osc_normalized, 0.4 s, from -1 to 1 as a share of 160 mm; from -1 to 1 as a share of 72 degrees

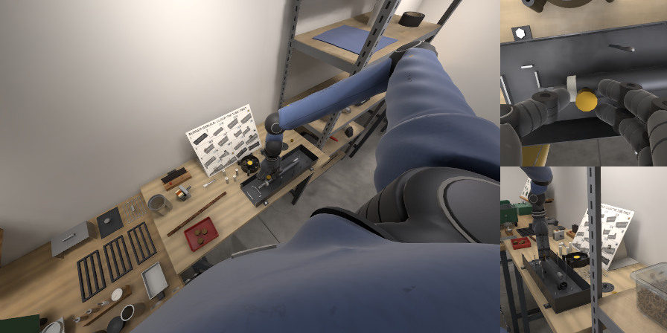R 526 -325 928, 1 0 -100, 5 -100 0, 30, tips 0 -27 177, 15 26 178, -15 26 178. Base. Head -24 55. Camera 122 -38 1725, 52 -23 -82, -41 -91 0

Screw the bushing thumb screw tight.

[-0.009, -0.004, 0.005, -0.006, 0.001, 0.563, 0.60, 0.000, 0.000, 0.000, 0.000, 0.000, 0.000, 0.000, 0.000, 0.000, 0.000, 0.000, 0.000, 0.000, 0.000]
